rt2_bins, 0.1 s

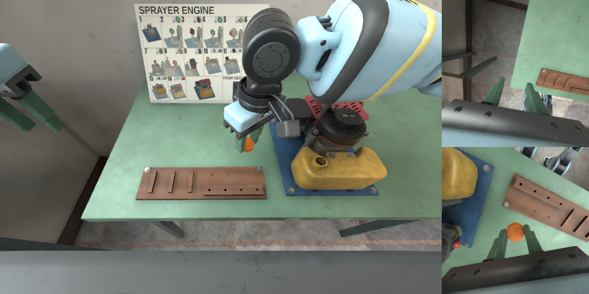R 446 -62 90, 1 1 -100, -61 80 0, 35. L 414 320 187, 0 0 -100, 0 -100 0, 44. Base. Head 0 54. Camera 212 0 398, 58 0 -81, 0 -100 0

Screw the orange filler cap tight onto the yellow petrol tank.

0 122 112 134 127 128 132 192 128 128 128 128 128 128 153 128 128 128 128 128
